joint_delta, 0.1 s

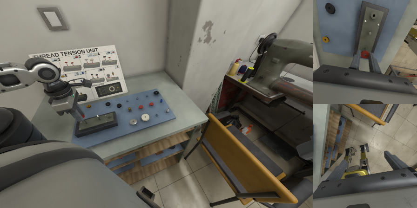R joints 131 57 -96 129 -55 98 -106, 282 -192 295, 0 0 -100, 0 -100 0, 110. L joints 81 123 -90 131 89 -82 -30, 192 463 107, 0 0 -100, -62 -79 0, 24. Torso joints 433. Base. Head 30 45. Camera 111 41 459, 61 35 -71, 50 -87 0

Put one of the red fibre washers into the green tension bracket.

L488492466496475538505488 B500500500
